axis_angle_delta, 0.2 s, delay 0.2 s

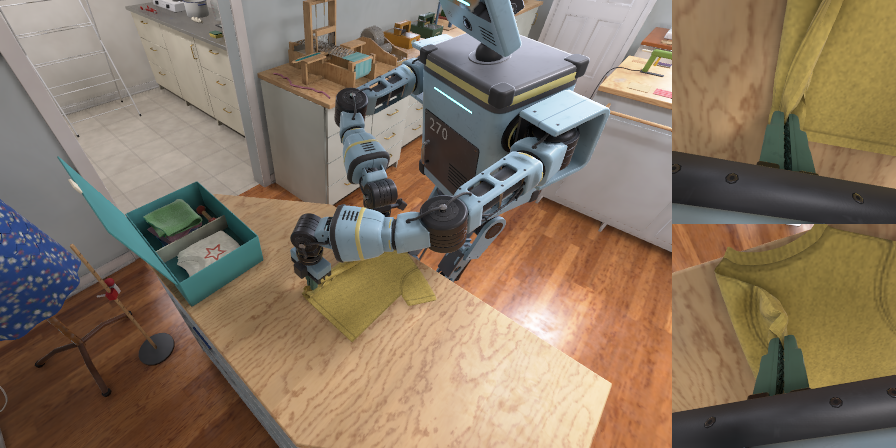R 376 117 56, -1 0 -100, -39 92 0, 4. L 593 167 37, 0 1 -100, -38 93 1, 3. Base. Camera 737 704 818, -27 -66 -70, -93 37 0

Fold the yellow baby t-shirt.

right position: -0.5 1.0 -2.0; rotation: 0.59 -0.61 -0.53 0.1; gripper: 0.4
left position: -0.1 0.2 -0.9; gripper: 0.4
